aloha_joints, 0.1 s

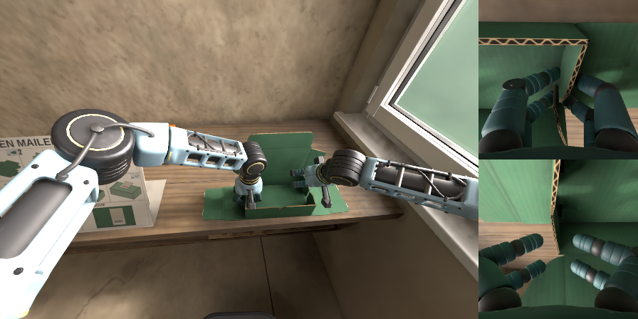R joints 83 66 -98 120 52 -61 -28, 514 -242 67, 53 3 -85, -5 100 0, 30, tips 19 -23 109, 19 23 109, -19 23 109, -19 -23 109. L joints 100 0 -121 79 101 -61 -12, 474 -35 17, 10 2 -99, -4 100 1, 0, tips 18 10 129, 19 -3 128, -19 -7 129, -19 7 129. Torso joints 648. Base. Head -1 45. Camera 131 0 551, 71 -2 -70, -2 -100 0
[1.749, 0.000, -2.114, 1.385, 1.760, -1.072, -0.213, 0.00, 0.018, 0.010, 0.129, 0.019, -0.003, 0.128, -0.019, -0.007, 0.129, -0.019, 0.007, 0.129, 1.449, 1.160, -1.709, 2.095, 0.911, -1.069, -0.491, 0.27, 0.019, -0.023, 0.109, 0.019, 0.023, 0.109, -0.019, 0.023, 0.109, -0.019, -0.023, 0.109, 0.648, 0.000, 0.000, 0.000, -0.021, 0.782]

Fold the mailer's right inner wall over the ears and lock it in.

[1.730, -0.011, -2.125, 1.378, 1.745, -1.044, -0.198, 0.00, 0.018, -0.002, 0.124, 0.019, 0.011, 0.120, -0.019, 0.010, 0.120, -0.019, -0.012, 0.119, 1.475, 1.281, -1.665, 1.987, 1.330, -1.022, -0.823, 0.32, 0.019, -0.026, 0.111, 0.019, 0.026, 0.111, -0.019, 0.026, 0.111, -0.019, -0.026, 0.111, 0.647, 0.000, 0.000, 0.000, -0.021, 0.782]
